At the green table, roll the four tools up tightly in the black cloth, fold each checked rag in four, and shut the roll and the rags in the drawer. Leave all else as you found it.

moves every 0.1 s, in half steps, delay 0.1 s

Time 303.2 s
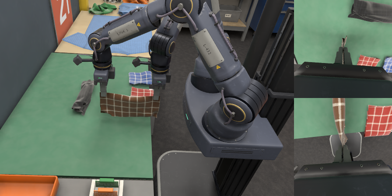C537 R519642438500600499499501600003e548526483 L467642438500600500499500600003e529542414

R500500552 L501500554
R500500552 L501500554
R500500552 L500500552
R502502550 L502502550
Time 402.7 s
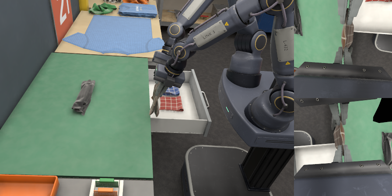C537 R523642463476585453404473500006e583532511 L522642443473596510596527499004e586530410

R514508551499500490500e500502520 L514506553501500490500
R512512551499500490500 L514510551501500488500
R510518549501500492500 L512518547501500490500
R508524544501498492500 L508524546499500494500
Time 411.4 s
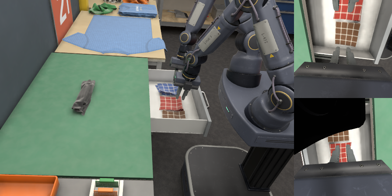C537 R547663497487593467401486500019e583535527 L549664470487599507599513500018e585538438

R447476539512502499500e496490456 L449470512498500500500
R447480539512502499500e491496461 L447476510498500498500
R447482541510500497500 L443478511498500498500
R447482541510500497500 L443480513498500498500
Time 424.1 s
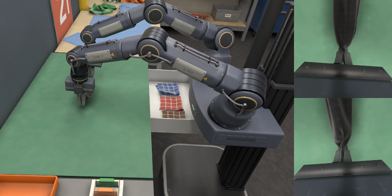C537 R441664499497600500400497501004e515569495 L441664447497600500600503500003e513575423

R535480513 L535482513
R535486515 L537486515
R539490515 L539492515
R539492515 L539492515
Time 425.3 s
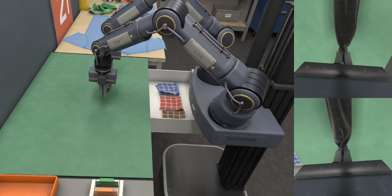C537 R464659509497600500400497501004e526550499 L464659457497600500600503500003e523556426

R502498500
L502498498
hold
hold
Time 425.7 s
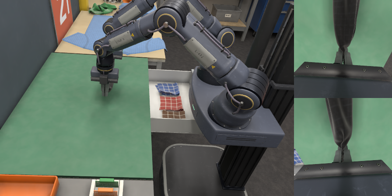C537 R464659509497600500400497501004e526550499 L464659457497600500600503500003e523556426

hold
B497500500
B488500500
B475500500
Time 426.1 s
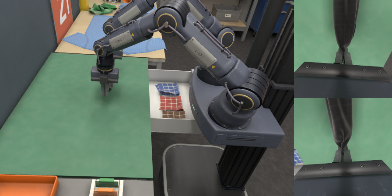C537 R464659509497600500400497501004e528550499 L465659457497600500600503500003e525556426

R506496499500500502500 B462500500
B451500500
B442500500
B436500500
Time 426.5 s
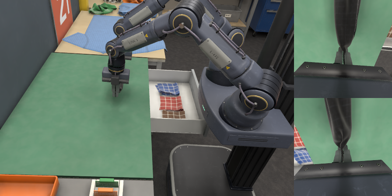C537 R481659509496600500400496501004e547550499 L481659457497600500600503500003e544556425

B433500500
B434499500
B436499501
R502498500 B442500501
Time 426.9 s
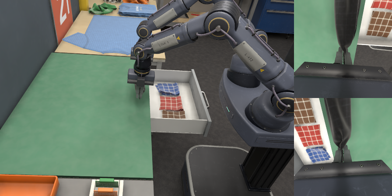C537 R508659509496600500400496500004e573550499 L509659457497600500600503500003e571556425

B449500500
B460500500
B473500500
B487500500
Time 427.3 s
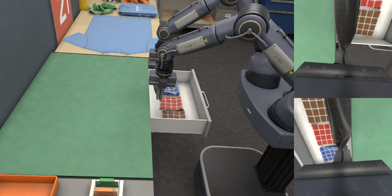C537 R528659508496600500400496500004e590550498 L528658456497600500600503500003e588556425

hold
hold
hold
hold
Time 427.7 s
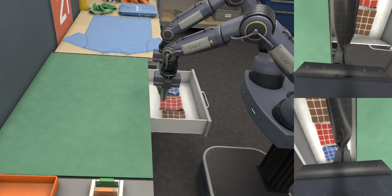C537 R529659508497600500400497500004e591550499 L529659456497600500600503500003e589556425

hold
hold
hold
hold
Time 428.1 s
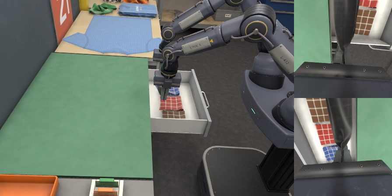C537 R529659508496600500400496500004e592550499 L530659456497600500600503500003e589556425

hold
hold
hold
hold
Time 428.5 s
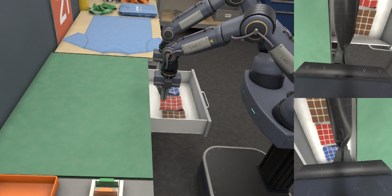C537 R529659508496600500400496500004e591550499 L530659456497600500600503500003e589556425

R523502512500500498500 L523502512500500498500
R544504524500500496500 L544504522500500496500
R555506532499500494500 L557506531499500494500
R555506530501500492500 L555506530499500494500
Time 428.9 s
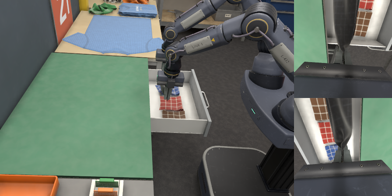C537 R536660512499600500400499500004e593547501 L536660460499600500600501500003e591554427

R553508530501500492500 L553508530501500494500
R555506530499500494500 L555506530501502494500
R555506532499500494500 L557506529501502494500
R553506530501502494500 L555506530499500494500
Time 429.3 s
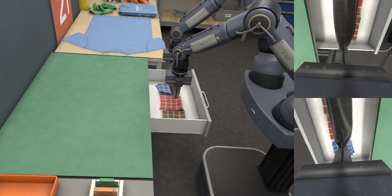C537 R547662518503600500400503500004e596544506 L547661466503600500600497499003e594552430

R553508530501502492500e505494510 L555508530499500492500
R553510528499500492500e505496512 L553510530499500492500
R552514526499500492500 L553516528499500492500
R550520526501500492500 L550520526501500492500
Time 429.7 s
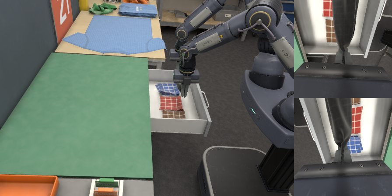C537 R557664524509600500400509501004e597543508 L558664473508600499600492499003e596552434

R548526522501500490500 L550526522501500492500
R548532520501500490500 L548530520501500490500
R544534518499500490500 L546534518499500490500
R542536519499500490500 L544536516501500490500
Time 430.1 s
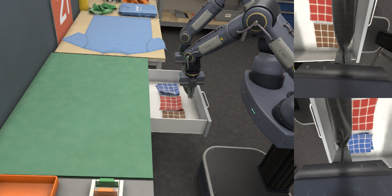C537 R567670529515599500401515501004e595546511 L567670477515599500599485499003e595555438

R540540517499500490500 L542542517501500490500
R535542513501500490500 L533544513501500490500
R527548510501500492500 L527548510499500492500
R518550504501500494500e468542503 L519552506499500494500
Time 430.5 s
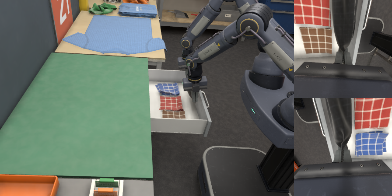C537 R573680532522598500402522501004e590552514 L574680480522598500598478499003e592561441

R512554503500500496500e466546503 L514556503500500496500
R508556501e468548505 L508556501502500496500
R506558499 L506558499
R504552500 L504552500
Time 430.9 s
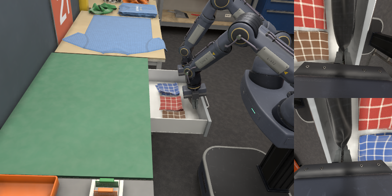C537 R575692533524597500403524501004e584561515 L576692481525597500597475499003e589571444

R502532498 L504534498
R502510498500500500500
hold
hold
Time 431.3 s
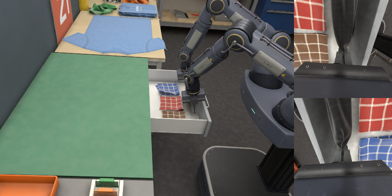C537 R575696533524597500403524501004e582565516 L576696481524597500597476499003e588574445

hold
hold
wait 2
R500504500 L502504500
R500508500 L502508498
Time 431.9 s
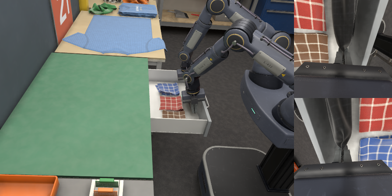C537 R575696533524597500403524501004e582565516 L576696481524597500597476499003e588574445

R500510498 L500512498500500502500
R500510498500500502500 L500510498
R500510498 L500510500
R502510500 L500510500
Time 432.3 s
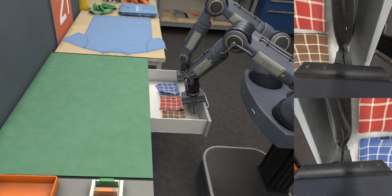C537 R575699533524597500403524501004e581567517 L576699481524597500597476499003e587576446

R500510498 L500510498
R500510498 L500510498500500502500
R498510498500500502500 L498510498
R498510500 L500510500
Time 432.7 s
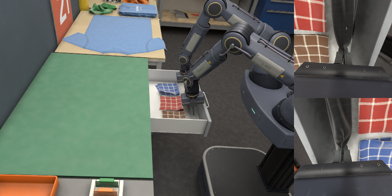C537 R575701533524597500403524501004e580570517 L576701481523597500597477499003e587578446

R498510498500500502500 L498510500500500502500
R498508498 L498510500
R498508498500500502500 L498510500
R498506498 L498508498500500502500
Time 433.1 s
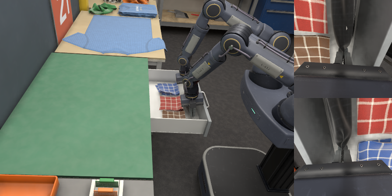C537 R574703533522597500403522501004e579571518 L575703481522598500598478499003e587580447

R500504498
hold
hold
hold
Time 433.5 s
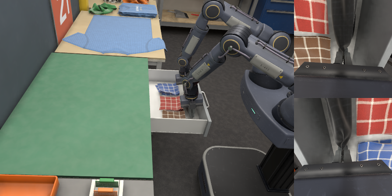C537 R574704533522598500402522501004e579572518 L575704481521598500598479499003e587580448

R502498498500500500514 L502500500500500500514
R502500498500500500512 L502500500500500500513
hold
hold
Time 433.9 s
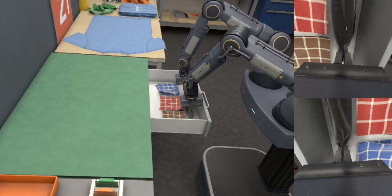C537 R574705532522598499402522501004e579572518 L575704481521598500598479499017e587580448

R500498500 L502500498
R500498502 L502500496
R501496510 L501498488
R502496520502500502500 L502496478
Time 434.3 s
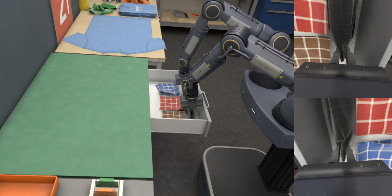C537 R574705533522598499402522501016e579572519 L575705481521598500598479499016e587580447

R502494526 L502496472
R502494526 L499494470500500498500e495492486
R500492528 L499492470
R500490528 L499490470
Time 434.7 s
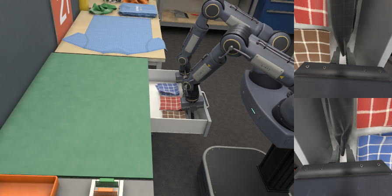C537 R574704538521598500402521501016e580572522 L575704475522598499598478499016e586578444

R500482526 L500484472
R498472522 L498474474500500502500
R496460518500500502500e512472501 L496462480500500504500
R495450514500500504500 L495450484
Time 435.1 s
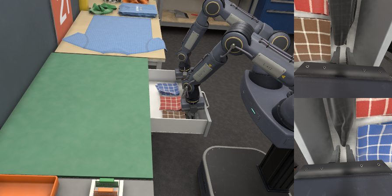C537 R573700544521598500402521501016e582568524 L574700470521598500598479499016e586573441

R493440509501500506500 L491440489500500504500
R491432507501500506500 L489432489501500506500
R486422505501500508500 L487422491501500508500
R484416501501500508500 L485416493501500510500
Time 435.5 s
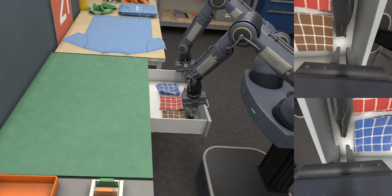C537 R571687546517599500401517501016e588557524 L572688468518598500598482499016e590561437

R482410502501500510500 L482410496499502510500
R484416501499500510500e545444490 L484416495499502508500
R490448501e527468492 L490446497501500506500
R498480500e510490495 L498480498
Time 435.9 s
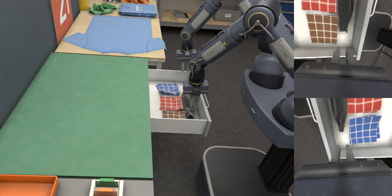C537 R568670546510600500400510501016e597545523 L568670467511599500599489498016e596550433

Re500502498
hold
R498500496500500500508
R477514486500500504500
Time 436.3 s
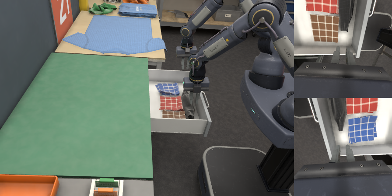C537 R567670547510599500401510501016e597546522 L568670467511599500599489499016e597550432

R456532476501500508500
R443542471501500510500
R441542471501500510500
R441542471501500510500
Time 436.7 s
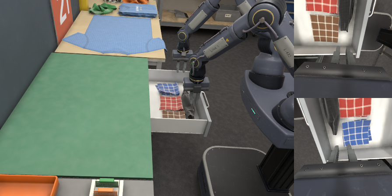C537 R558676542505600500400505501024e591552521 L568670467511599500599489499016e597550432

R444546473501500510500
R450550474
R454554476501500506500
R458558477
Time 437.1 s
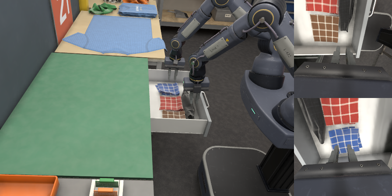C537 R547686537501600500400501501024e584563518 L568670467511599500599489499016e597550432

R464556481500500504500
R477536488
hold
hold
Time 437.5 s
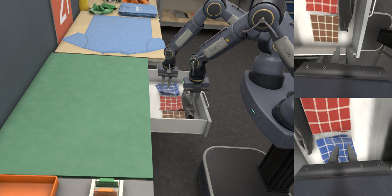C537 R540696534499600501400499501024e580570518 L568670467511599500599489499016e597550432

hold
R502500498
R502502496
R501506494
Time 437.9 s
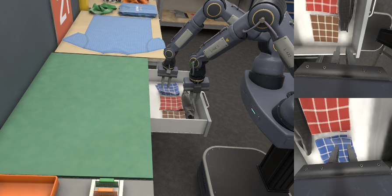C537 R541696534498600501400498501024e580571518 L568670467511599500599489499016e597550432

R501508494
R501510494500500498500
R501508494
R503508492
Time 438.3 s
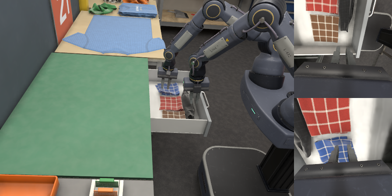C537 R541698533499600500400499501024e579573517 L568670467511599500599489499016e597550432

R503508492
R503508492498500500500
R501508492
R501508492
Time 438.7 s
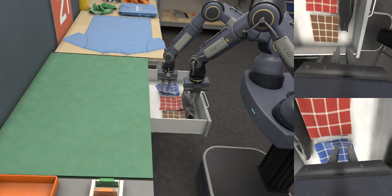C537 R541700532500600500400500501024e578574517 L568670467511599500599489499016e597550432

R501510492
R501508492
R503508494
R503508494
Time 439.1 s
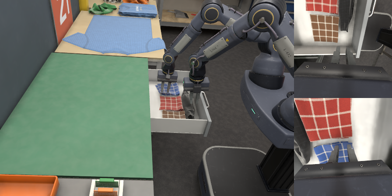C537 R541702530499600500400499501024e578575516 L568670467511599500599489499016e597550432

R503510494
R501508494
R501508494e493514487
R504508496e495510486
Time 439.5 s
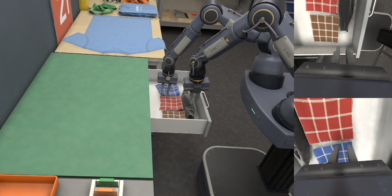C537 R541705529499600499400499501024e577577515 L568670467511599500599489499016e597550432

R504506496e495510492
Re498506500
hold
hold
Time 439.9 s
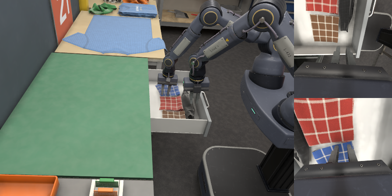C537 R541706529499600500400499501024e576578514 L568670467511599500599489499016e597550433

R502478498
R504458498502500498500
R510446497
R518444495
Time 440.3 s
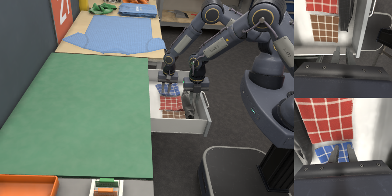C537 R542699528500600500400500501024e578572513 L568670467511599500599489499016e597550433

R528440494
R535438489
R543438488
R545436486
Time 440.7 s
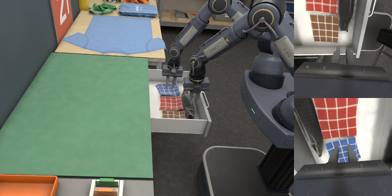C537 R549687527500600500400500501024e584560512 L568670467511599500599489499016e597550433

R547434488
R545440488
R529462492
hold
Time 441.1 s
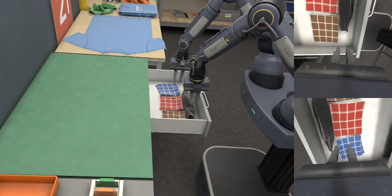C537 R557676525500600500400500501024e592549511 L568670467511599500599489499016e597550432

R502498498
hold
R506498498500500500483
R532496493
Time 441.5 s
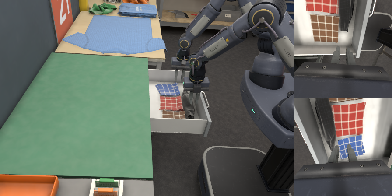C537 R557676524500600500400500501024e593548511 L568670467511599500599489499016e597550432

R559494485
R577492482
R581492481e524474494
R577494482e524476496
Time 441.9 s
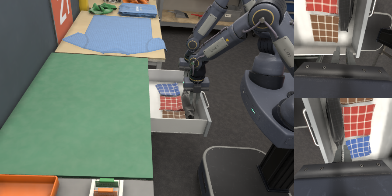C537 R571675521500600500400500501004e597543511 L568670467511599500599489499016e597550433

R577494480e522480500
R579496481e520482504
R577498484e517486507
R579502485e511492509
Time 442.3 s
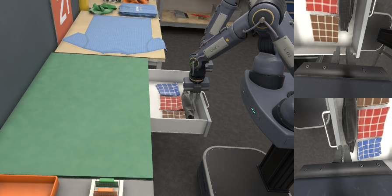C537 R586674518500600500400500501004e602539512 L568670467511599500599489499016e597550433

R577506486e505496512
R573512486e497506516
R567518488e486516521
R551532490498500500500e464536527
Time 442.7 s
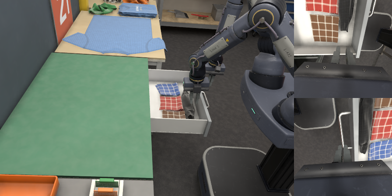C537 R601677515500600500400500501004e602540515 L568670467511599500599489499016e597550432

R538548493e447558533
R524564494e436578531
R514572497e436590527
R504574498e442592523
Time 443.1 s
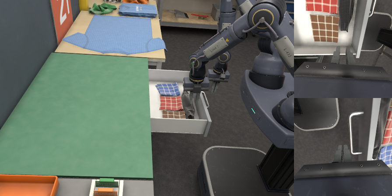C537 R606689514500600500400500501004e590554521 L568670467511599500599489499016e597550432

R502572498e450588520
R500544500e471556512
R500514500e490520505
Re500502500
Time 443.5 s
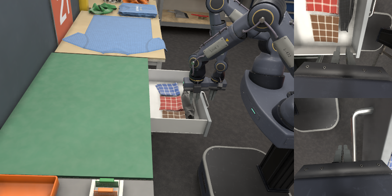C537 R606699514500600500400500501004e583566524 L568670467511599500599489499016e597550433

hold
hold
R492500499
R484500499502500502500
R476500498
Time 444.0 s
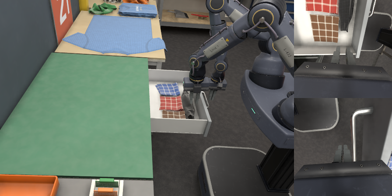C537 R605699514500600500400500501004e583566522 L568670467511599500599489499016e597550433

R476498498
R472500498
R466500499500500504500
R462500499501500506500
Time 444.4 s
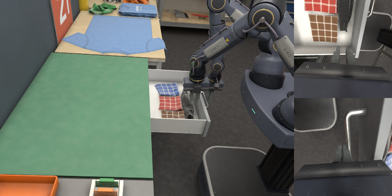C537 R600699514500600500400500501004e583564520 L568670467511599500599489499016e596550433

R458500500501500508500
R456500500501500510500
R454500500501500512500
R454498500501500512500
